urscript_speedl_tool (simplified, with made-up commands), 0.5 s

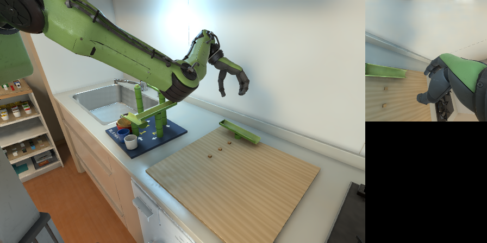R 188 276 731, 6 92 -38, 99 -2 11, 55, tips 15 12 124, 21 81 125, 4 82 125, -12 82 122. Base. Camera 532, -1 48 88, 100 3 0

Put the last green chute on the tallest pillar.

speedl(in_tool([0.013, -0.001, 0.031, 0.00, 0.00, 0.00]), a=5)
rq_move(110)
set_thumb([0.000, 0.000, 0.000])
set_index([0.000, 0.000, 0.000])
set_middle([0.000, 0.000, 0.000])
set_ring([0.000, 0.000, 0.000])
set_base([0.000, 0.000, 0.000])
